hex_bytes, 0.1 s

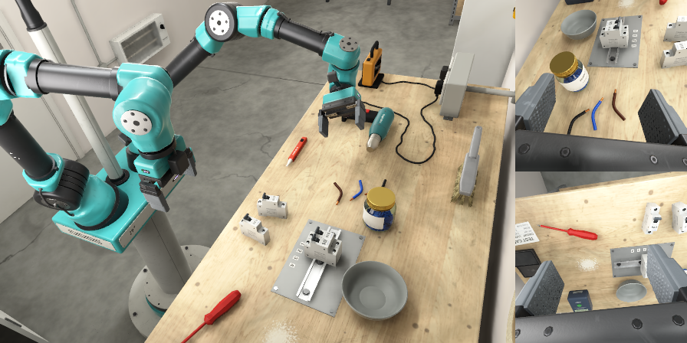R -243 524 547, 0 100 0, 42 0 91, 94. L 142 639 835, -16 40 -90, -86 39 33, 94. Camera 1735, -9 68 73, 99 13 0

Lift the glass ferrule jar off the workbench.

80080080080080080000079A7AC8BC8F286D6F4000
